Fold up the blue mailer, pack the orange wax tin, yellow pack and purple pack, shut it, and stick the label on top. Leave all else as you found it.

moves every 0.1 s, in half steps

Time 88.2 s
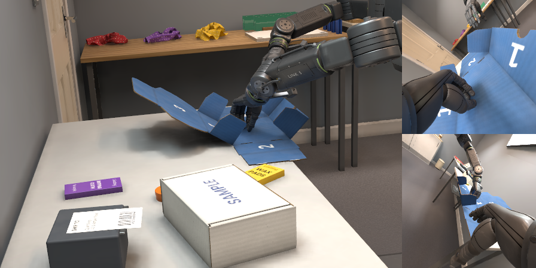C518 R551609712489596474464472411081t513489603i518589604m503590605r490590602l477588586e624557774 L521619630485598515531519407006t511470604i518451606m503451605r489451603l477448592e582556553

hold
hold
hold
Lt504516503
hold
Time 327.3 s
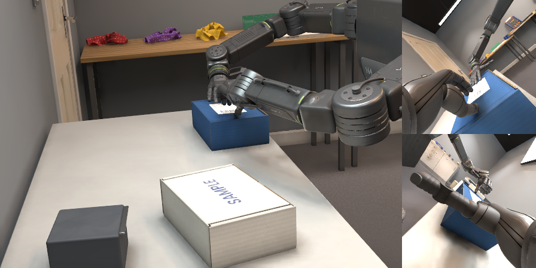C518 R507616659500593463500463407081t603501527i523621581m504631583r486623581l468604571e569559720 L511600607487581558517559421026t512479605i517441606m504441606r490441603l477439592e564580505

Ri499498502m499494506r500493508
Ri500501498m499493508r500494506
Ri500504495m498491510r500496504 Lt500505501
Ri500502496m498493509r499502498 Lt501506501
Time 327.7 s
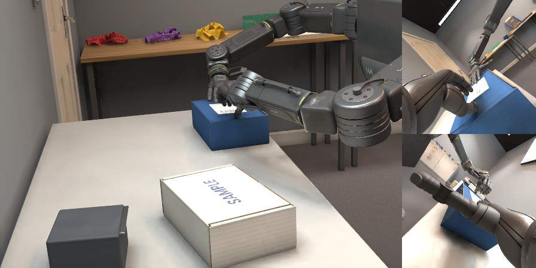C518 R507616659499593463500463407081t603501527i522622579m504630584r485622582l468604571e569559720 L511600607487581558517559421023t512476604i517441606m504441606r490441603l477439592e564580505

Ri500499500r499505493 Lt501507501
R492506492i500497503m499491509r500505493
R475500479i500498504m500493508r500505493 Lt501508501
R472498461m499496505r501502497e459494480 Lt501508501
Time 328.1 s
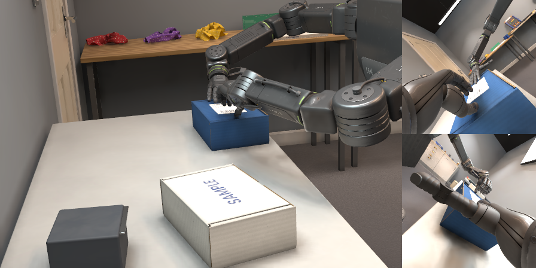C518 R506616658500593463501463407081t603501527i523622579m505630584r485626577l468604571e568559719 L511600607487581557517559421024t512477604i517441606m504441606r490441603l477439592e564580505

R483500443m497496504r500498502e463494480 Lt501509501
R500502432i500498502m496500500r500496506e475492485 Le498496500
R512502429i500502497m496503495r500495506e481494489
R516502427i501504495m497505493e479494487 Lt500510502
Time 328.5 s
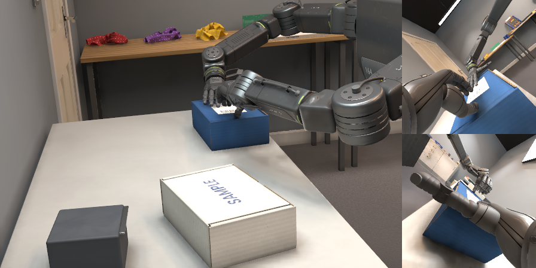C518 R504616648500593464500464407081t603501527i523622580m502631583r485624580l468604571e563558717 L511600607487581557517559421024t513478604i517441606m504441606r490441603l477439592e564579504

R518502427i501502496m500505493r501497503e479496487 Lt500511502
R522500431i500499501m503505493r501495505e483502487
R527500441m503499502r502494507e490506493
R540500458m502495506r502492509 Lt500512501
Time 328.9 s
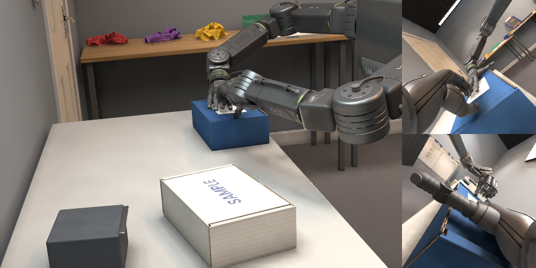C518 R507616637500594465500465406081t603501527i523622580m503636576r485623580l468604571e560558715 L511600607487581558517559421024t513478604i517441606m504441606r490441603l477439592e564579504

R555502479i500504494m501493509
R554504507i501505493r502493509 Lt500513501
R538504532m500497504r503492509
R515504553i501501499m501496505r504492509
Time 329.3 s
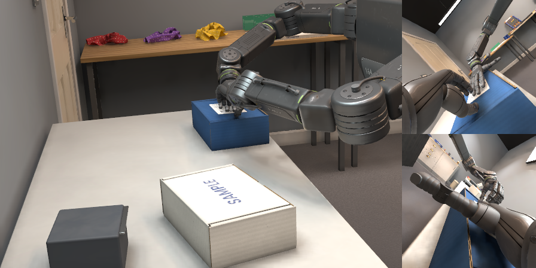C518 R514616637499593464500464407081t603501527i523625575m503630583r485622582l468604571e566559718 L511600607487581558517559421024t513478604i517441606m504441606r490441603l477439592e564579504

R499504564i500497504m501495507r504492508 Lt500514502
R490504572i500496506m501494508r503496504
R488504573i499496505m501493508r500501498 Lt500515502
R488504575m500494507r496502497 Lt500515501
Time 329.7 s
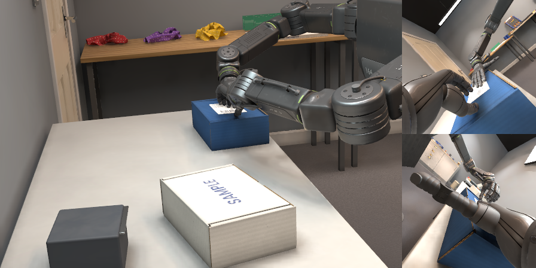C518 R514616647499593464501464407081t603501527i523622580m505629586r489622582l468604571e570559721 L511600607487581558517559421024t513478605i517441606m504441606r490441603l477439592e564579504

R486504575m499498503r493501497 Lt500516501
R489496564m497501498r492500499 L502502500
R492484544i500499501m496505493r498499501 L502492500
R499466528m495505493r502499502 L502480498t500517500
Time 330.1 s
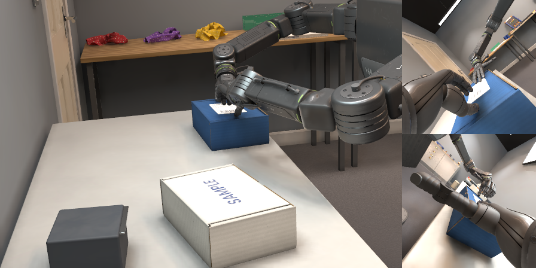C518 R512615658500593465501465407081t603501527i522621581m503630584r481623580l468604571e573559722 L511599607487581558517559421026t513480605i517441606m504441606r490441603l477439592e564579504

R503448524m497505493r504499502 L502470496
R514432535502504500500m501499501 L507452482498500500500
R529418556504512500500m503496505 L512426463t500497500
R548412573506524498500m503495507 L523418437488496497500t500488500
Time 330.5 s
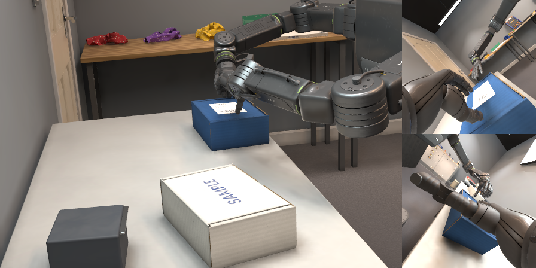C518 R512607662500594465499465406081t603501527i522620582m501633580r485622582l468604571e579558724 L511594606488581557517558421041t513494605i517441606m504441606r490441603l477439592e564574502

R568416582508538498500 L538428416472488493500t500487500e535388436
R580424586510550497500e651516518 L549446402457482488500
R586428587512556497500e656522506 L553458395447478483500
R572442572510548497500e624522496 L545468410453482486500t500498500
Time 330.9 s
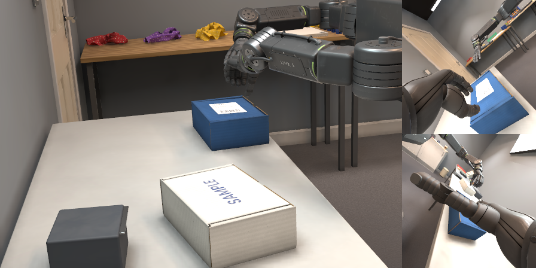C518 R524592678492596472474471408081t603501527i522620582m503629586r485622582l468604571e603560728 L518583590488591539527541413028t513482605i517441606m504441606r490441603l477439592e571555492

R546464544 L527480441470488490500
L511492473486494495500
hold
hold
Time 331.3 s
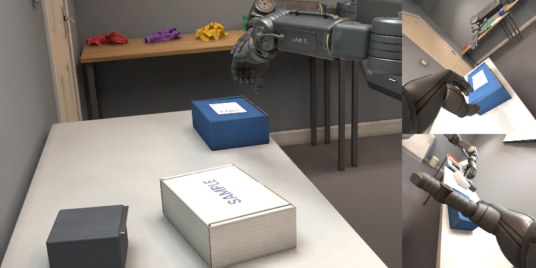C518 R529588684490597476462474411081t603501527i522620582m503629586r485622582l468604571e612561727 L522580582490596526533528410027t513481605i517441606m504441606r490441603l477439592e575547489

hold
hold
hold
L502500496
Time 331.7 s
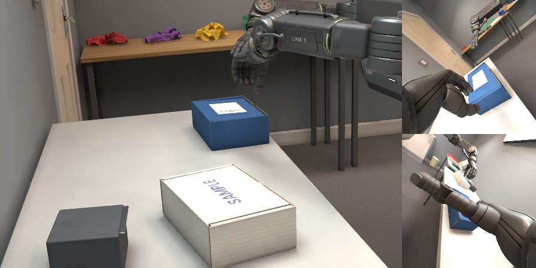C518 R530588684490597476463474411081t603501527i522620582m503629586r485622582l468604571e613561727 L522580582491596526533528410027t513481605i517441606m504441606r490441603l477439592e575547489

L502502496
hold
hold
L504500498
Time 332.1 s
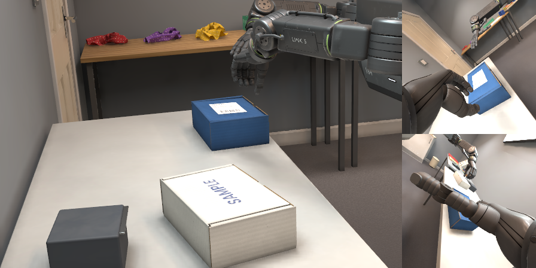C518 R530588684490597476463474411081t603501527i522620582m503629586r485622582l468604571e612561727 L522581582491596526533528410027t513481605i517441606m504441606r490441603l477439592e575547489

hold
hold
hold
hold
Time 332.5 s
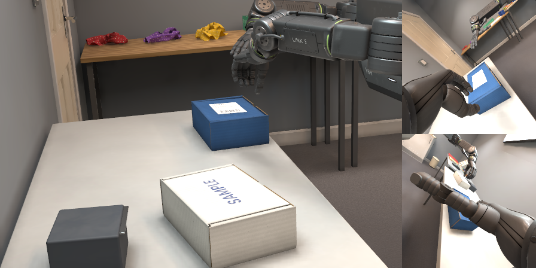C518 R530588684490597476463474411081t603501527i522620582m503629586r485622582l468604571e612561727 L522581582491596526533528410027t513481605i517441606m504441606r490441603l477439592e575547488

hold
hold
hold
hold
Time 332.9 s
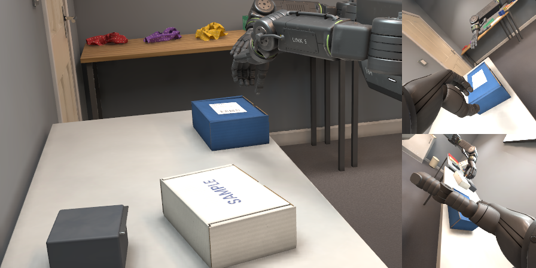C518 R530588684490597476463474411081t603501527i522620582m503629586r485622582l468604571e612561727 L522581582491596526533528410027t513481605i517441606m504441606r490441603l477439592e575547488

done
